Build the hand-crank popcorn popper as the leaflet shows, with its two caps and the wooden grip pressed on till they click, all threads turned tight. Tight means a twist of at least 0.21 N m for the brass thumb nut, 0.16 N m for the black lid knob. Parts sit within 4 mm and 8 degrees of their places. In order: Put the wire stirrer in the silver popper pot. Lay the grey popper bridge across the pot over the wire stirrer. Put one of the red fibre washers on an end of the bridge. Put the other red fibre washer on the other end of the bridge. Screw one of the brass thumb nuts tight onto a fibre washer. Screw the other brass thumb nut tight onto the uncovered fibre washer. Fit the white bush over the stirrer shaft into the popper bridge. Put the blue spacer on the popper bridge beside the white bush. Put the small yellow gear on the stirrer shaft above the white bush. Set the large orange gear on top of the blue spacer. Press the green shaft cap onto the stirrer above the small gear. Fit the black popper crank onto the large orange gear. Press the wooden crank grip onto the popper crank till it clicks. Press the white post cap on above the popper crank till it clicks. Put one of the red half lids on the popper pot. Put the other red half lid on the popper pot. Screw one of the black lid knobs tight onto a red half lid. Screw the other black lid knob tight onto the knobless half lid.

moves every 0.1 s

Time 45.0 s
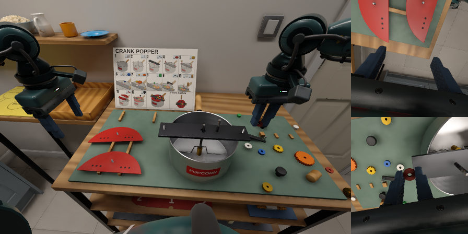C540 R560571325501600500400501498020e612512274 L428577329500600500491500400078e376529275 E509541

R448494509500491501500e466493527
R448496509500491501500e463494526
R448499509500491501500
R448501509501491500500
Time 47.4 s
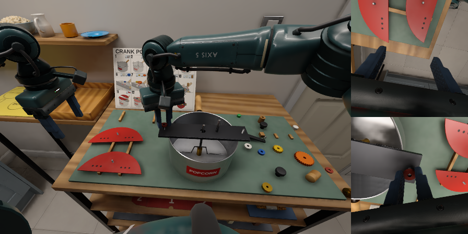C540 R496582336499600500406500465019e561519300 L428577329500600500491500400078e376529275 E509541

R500496500
R497491504
R494490507
R495494506
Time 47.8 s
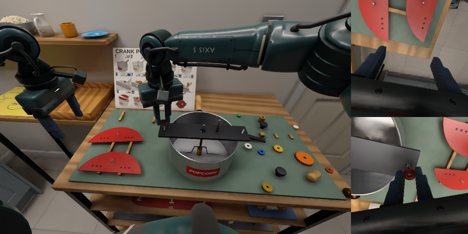C540 R495579337500600500406500465019e559518299 L428577329500600500491500400078e376529275 E509541

hold
hold
hold
R503502497506500501500
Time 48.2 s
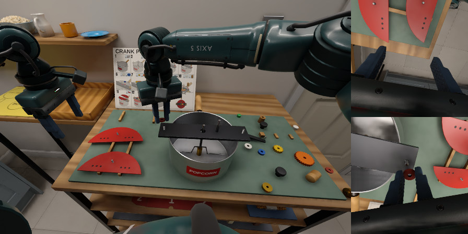C540 R494578338500600501406500465019e558518299 L428577329500600500491500400078e376529275 E509541

R505503494511500502500e517484494
R505505493512500502500e517486494
R503507495511500502500e513491496
R502509497507499502500
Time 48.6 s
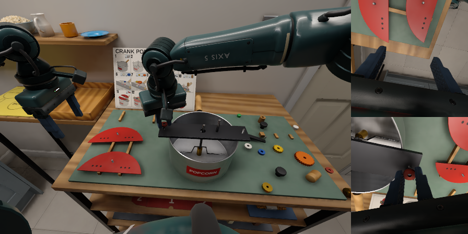C540 R496581335497598518407504465019e565513297 L428577329500600500491500400078e376529275 E509541

R501508499
R500505500500500500500
hold
hold
hold
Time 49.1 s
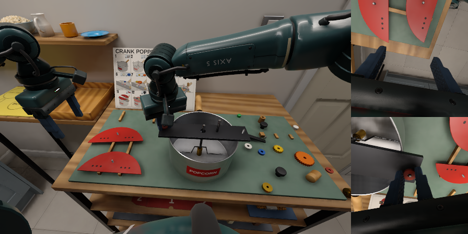C540 R496583335496598519407503464019e565513297 L428577329500600500491500400078e376529275 E509541

R500506500
R500511500500500500515
R500508499
hold
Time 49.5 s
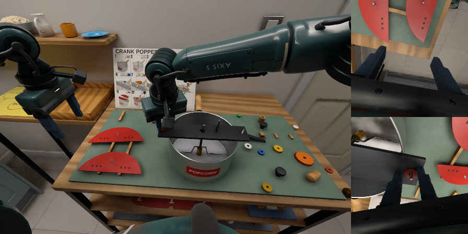C540 R497585336496598520407504465031e565514298 L428577329500600500491500400078e376529275 E509541

hold
R497504498
hold
hold
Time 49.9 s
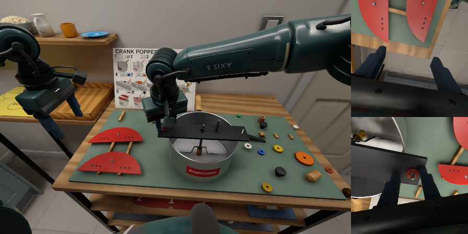C540 R497585336496598520407504465034e566514298 L428577329500600500491500400078e376529275 E509541

R498491498499501500500
R502477498499504500500
R516466499499507501500
R531465497498510502500
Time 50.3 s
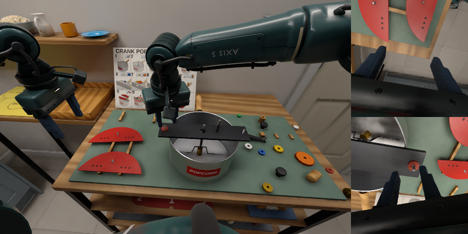C540 R500576335497598519405503470034e569510296 L428577329500600500491500400078e376529275 E509541

R543473495498512502500
R548484494498513502500e541488483
R550493495498514502500e541492481
R552498495498515502500
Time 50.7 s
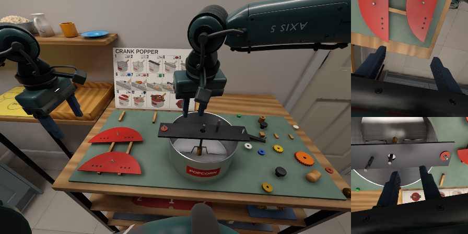C540 R520568332497599517401498489034e587505288 L428577329500600500491500400078e376529275 E509541

R553502494497517501500
R553504494497518501500
R551507494497518502500
R551509494497518502500e534506476
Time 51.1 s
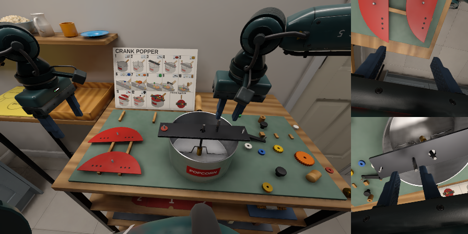C540 R540569329497599514401496513034e605508278 L428577329500600500491500400078e376529275 E509541

R552511494497519501500
R551512494497520501500
R550514494497520501500
R550515494497520501500e524512475
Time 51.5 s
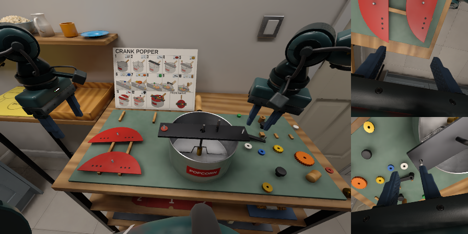C540 R566575326498599510411494545034e618513267 L428577329500600500491500400078e376529275 E509541

R550515494497519501500e522512475
R550516494498519500500e520514476
R549518494498519500500e518515477
R549518494498519500500e515515479
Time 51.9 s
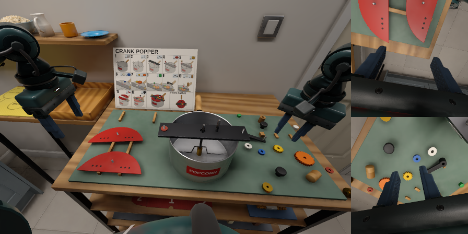C540 R587583322499600507428494569034e627519256 L428577329500600500491500400078e376529275 E509541

R548519494497519500500e514519481
R548521494497518500500e513522482
R548523495498517500500
R546523495499516500500
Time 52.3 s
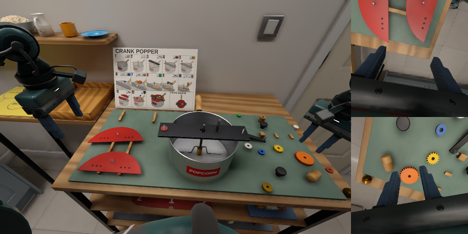C540 R606590320499600503447497585034e632527248 L428577329500600500491500400078e376529275 E509541

R545525495499516499500e507518488
R545527495498515499500
R542530494498513500500
R539532495499511499500
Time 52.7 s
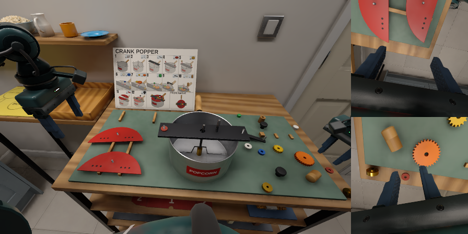C540 R628604316499600500471499596034e635534244 L428577329500600500491500400078e376529275 E509541

R529532496499509499500
R518529498500506500500
R509518499500503500500
R502505500500501499500
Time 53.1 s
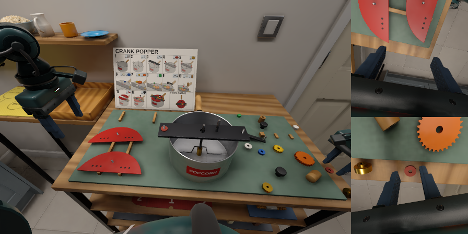C540 R637615315500600499480500598034e635538245 L428577329500600500491500400078e376529275 E509541

hold
hold
R500500500
hold
R501503500
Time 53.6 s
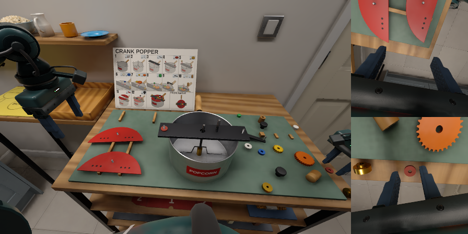C540 R638616315500600500481501598034e635538245 L428577329500600500491500400078e376529275 E509541

R502507500501500501500
R502510501
R501509501
R500507500
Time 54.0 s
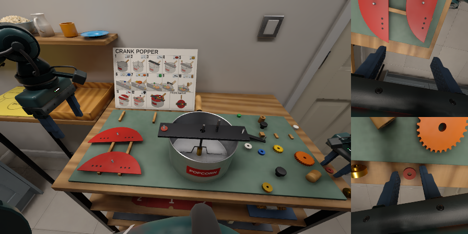C540 R638620315500600500481500598034e635539245 L428577329500600500491500400078e376529275 E509541

hold
hold
R500500500500500500466
hold
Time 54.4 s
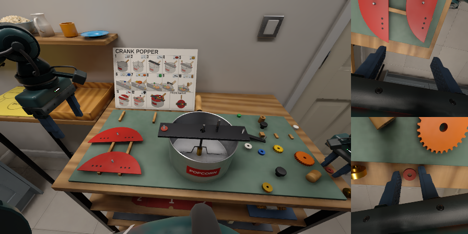C540 R638620315500600500481500598026e635539246 L428577329500600500491500400078e376529275 E509541

hold
hold
hold
hold
R500489500
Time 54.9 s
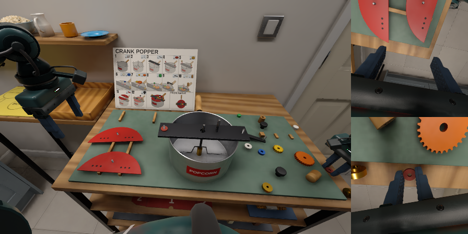C540 R638620315500600500481500598020e635539246 L428577329500600500491500400078e376529275 E509541

R498476501500499500500
R491464502500495500500
R482457504500491500500
R471457507499488500500
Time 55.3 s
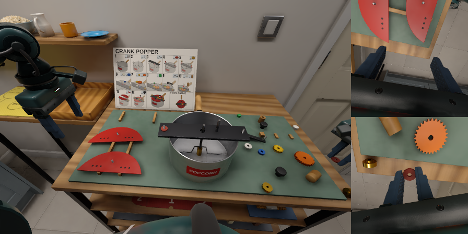C540 R634606316500600501474499596020e635536243 L428577329500600500491500400078e376529275 E509541

R461463509499486500500
R455470510500485500500
R453475510500484500500e492485518
R451478510500482501500
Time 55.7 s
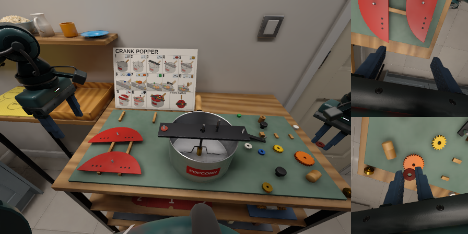C540 R613590322500600500449500586020e633530249 L428577329500600500491500400078e376529275 E509541

R449481511500482501500
R448485511500482500500
R447487511500482500500
R447488511500483501500e480486530
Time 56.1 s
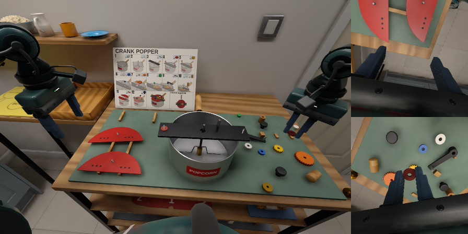C540 R590583327500600500428500569020e627525260 L428577329500600500491500400078e376529275 E509541

R447489511500485501500
R447490512500486501500
R448492512500487500500
R454493510500490500500
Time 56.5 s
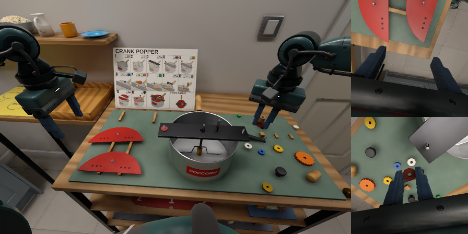C540 R567579332500600500415500552020e616520274 L428577329500600500491500400078e376529275 E509541

R463495507500493501500e478493519
R480497504
R494499502
hold
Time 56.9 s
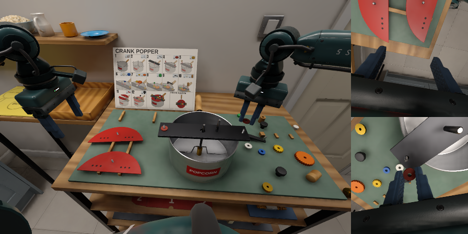C540 R559578334499600500413499549020e610518279 L428577329500600500491500400078e376529275 E509541

hold
R498501494
R496503488
R496506489
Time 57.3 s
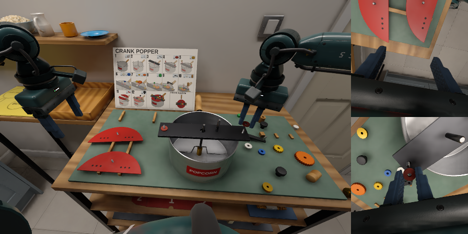C540 R558579331499600500413499549020e611518279 L428576329500600500491500400078e376529275 E509541

R497509493
R499510496
R500508499
R500504500
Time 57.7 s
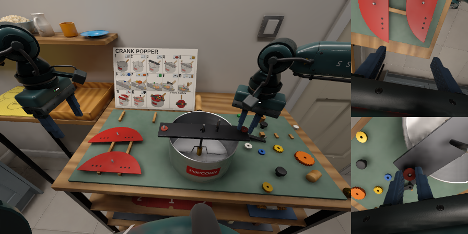C540 R558582330499600500413499549020e611519279 L428577329500600500491500400078e376529275 E509541

hold
hold
R500505500
R500510500500500500514
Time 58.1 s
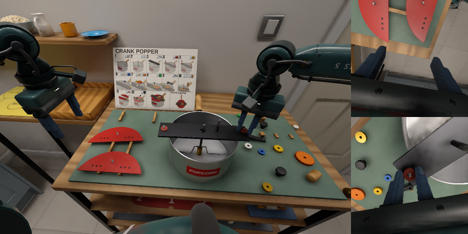C540 R558584330500600500413500549020e611520279 L428577329500600500491500400078e376529275 E509541

R500508500
hold
hold
hold
hold
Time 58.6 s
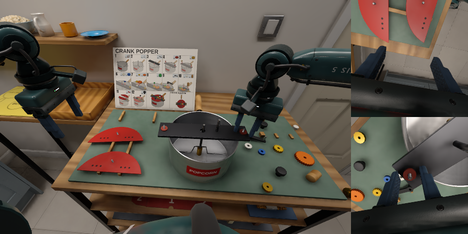C540 R558585330499600500413499549034e612521279 L428577329500600500491500400078e376529275 E509541

R502487497500499500505
R505475492
R513476478500498500500
R521486464500496500500e524494469
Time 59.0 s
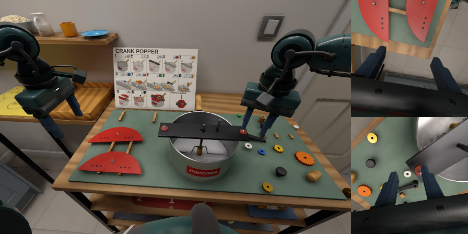C540 R562577322499600500411499546039e615518274 L428577329500600500491500400078e376529275 E509541

R525503459500495500500
R524519460500495500500
R521532465499495500500
R517540471499495500500
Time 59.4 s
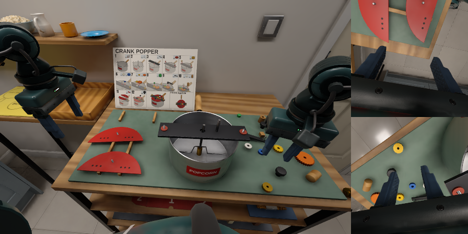C540 R571587306499600500408499539039e627523259 L428577329500600500491500400078e376529275 E509541

R512546479500495500500
R509549485500495499500e507517493
R505545491500496499500
R502535496500498500500
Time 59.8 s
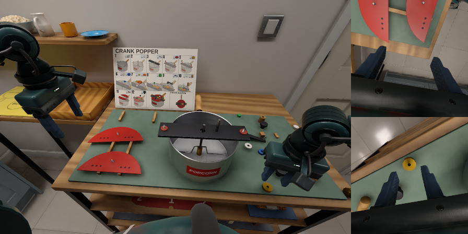C540 R574607300500600500406500533039e630531255 L428576329500600500491500400078e376529275 E509541

R501520499
hold
R500500500
hold
R500501500
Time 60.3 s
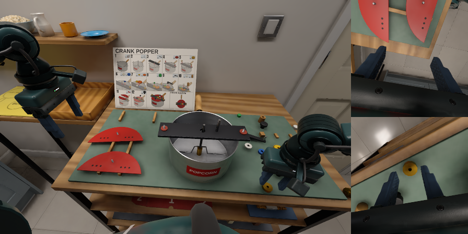C540 R574610300500600500406500533039e630533256 L428576329500600500491500400078e376529275 E509541

R499508501
R499515501
R499515500
R500512500
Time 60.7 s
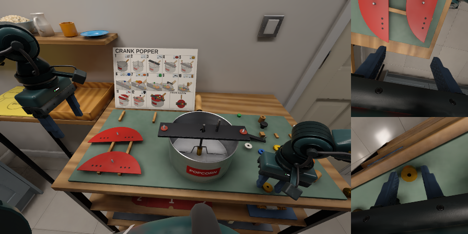C540 R574615300500600500406500533039e630535258 L428576329500600500491500400078e376529275 E509541

R500506500
R500502500
hold
R500500500500499500461
hold
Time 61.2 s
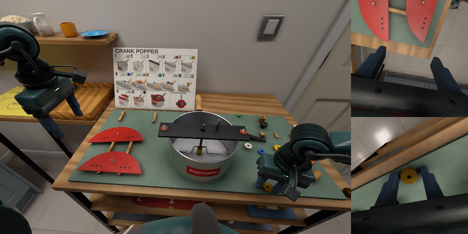C540 R574617300500600500405500533035e630536258 L428576329500600500491500400078e376529275 E509541

hold
hold
hold
hold
R500490500
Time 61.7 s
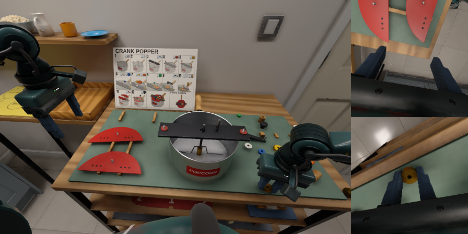C540 R574617300500600500405500532025e630536258 L428576329500600500491500400078e376529275 E509541

R499478501500499500500
R495467502500497500500
R491459504500495500500e496481502
R483457508500492500500e490476511
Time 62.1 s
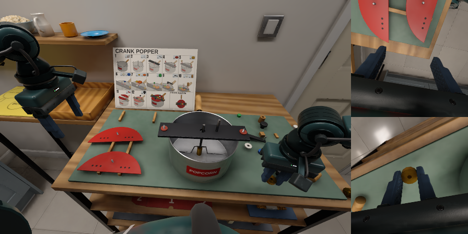C540 R572603301500600501404500528025e629531257 L428577329500600500491500400078e376529275 E509541

R476459512499491500500
R470464515499490500500
R465468517500489500500
R461473517500488500500
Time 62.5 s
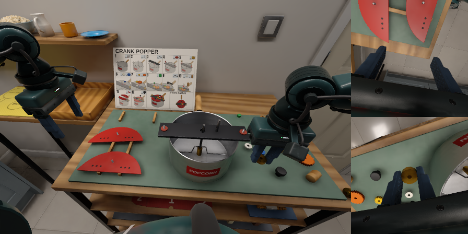C540 R559587308500600500401500513025e621522268 L428577329500600500491500400078e376529275 E509541

R459477518500488500500
R458480520500488501500e466486529
R457483521501487501500e462487528
R456486521501487501500e461491527
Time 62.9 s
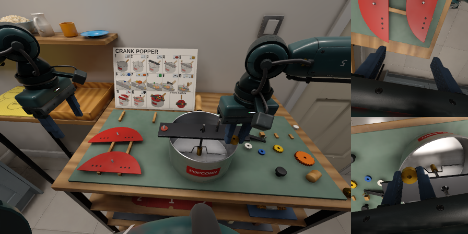C540 R543578315500600500400500496025e606515282 L428577329500600500491500400078e376529275 E509541

R455489520500487500500
R455491521500487500500
R455493521501488501500
R454495521501489501500
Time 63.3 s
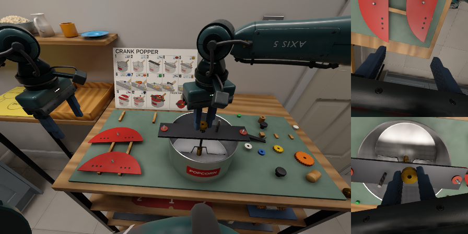C540 R521573326500600500403500474025e587515293 L428577329500600500491500400078e376529275 E509541

R455498521501490500500
R455501521500490500500e451505512
R456504520501491501500e452507509
R464510517501494501500e459510507
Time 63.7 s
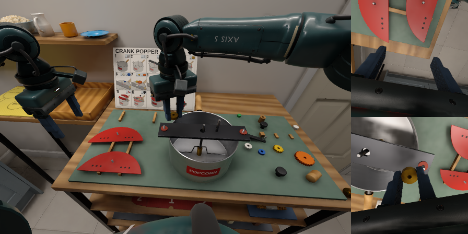C540 R504573335500600499408500461025e566517299 L428577329500600500491500400078e376529275 E509541

R474513513501496500500
R487509507
R496504502
hold
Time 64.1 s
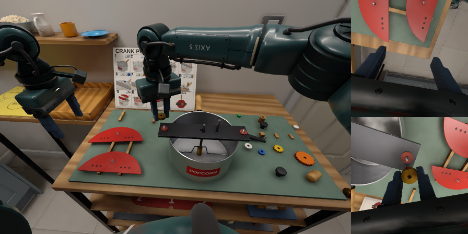C540 R494577339500600500410500457025e557520300 L428577329500600500491500400078e376529275 E509541

hold
R504501495
R506504490
R506507491
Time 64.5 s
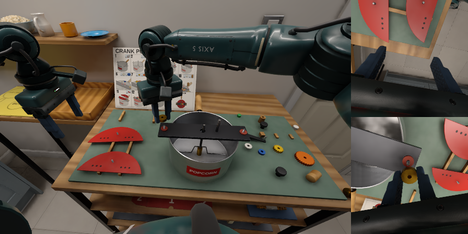C540 R495577338500600500410500457025e560520300 L428577329500600500491500400078e376529275 E509541

R504509494
R501509497
R500507499
hold
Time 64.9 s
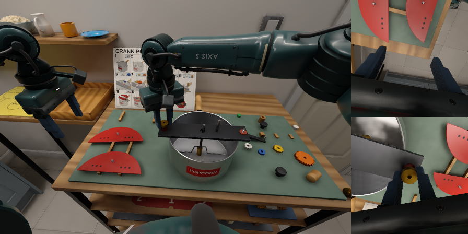C540 R496581336500600500410500457025e562521300 L428577329500600500491500400078e376529275 E509541

hold
hold
R500503500
R500505500500503500500
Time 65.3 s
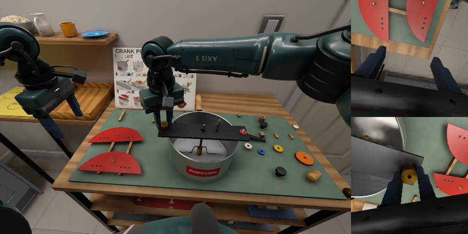C540 R496582336500600501410500457025e562522301 L428577329500600500491500400078e376529275 E509541

R501504501500522500500
R501503500499543500500
R501503501499552500500
R501503501499554500500e497491497
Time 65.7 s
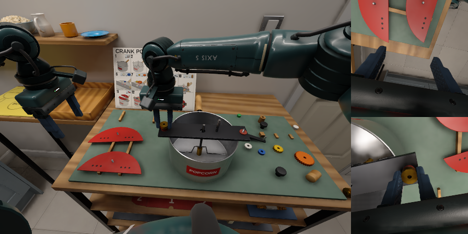C540 R496583336499600500400499508025e561520300 L428577329500600500491500400078e376529275 E509541

R501503501500554499500
R501503501500554499500
R501503501500554499500
R501503501500555499500
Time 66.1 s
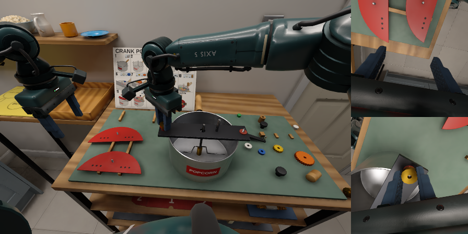C540 R496582336499600501446499584025e560516299 L428576329500600500491500400078e376529275 E509541

R502503501499554500500e496489496
R502503501499554499500
R502503500499554499500
R502503500500554499500
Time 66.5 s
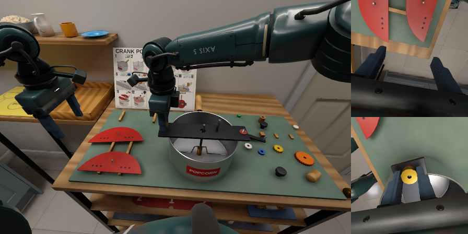C540 R496583336499600501523500597025e558511297 L428577329500600500491500400078e376529275 E509541

R502503500499554499500
R502503500499554499500
R502503500499555499500e490488493
R502503500499554499500
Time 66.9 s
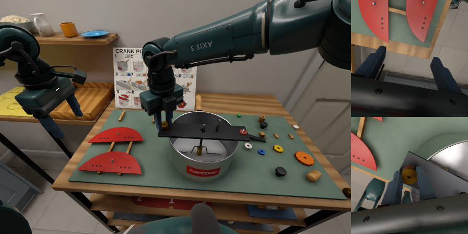C540 R496583336499600501587501549025e555507294 L428577329500600500491500400078e376529275 E509541

R502503500499554499500e493494496
R502503500499554499500e496497498
R502503500499554499500e499500500
R502503500499554499500e499501500
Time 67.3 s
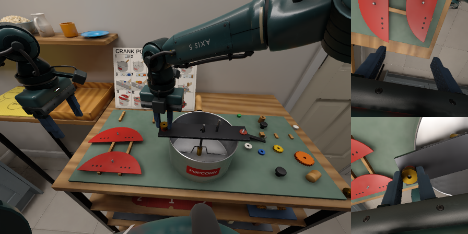C540 R496583336499600501598501481025e553505293 L428577329500600500491500400078e376529275 E509541

R502503500499554499500e499501500
R502503500499555499500e500502501
R502503500499555499500e500502501
R501503500499554499500e500502501
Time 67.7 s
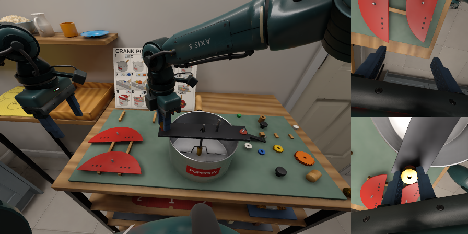C540 R496583336499600501544501410025e553504293 L428577329500600500491500400078e376529275 E509541

R501503500499554499500
R502503501499550500500
R502503501499531499500
R502503501499512499500
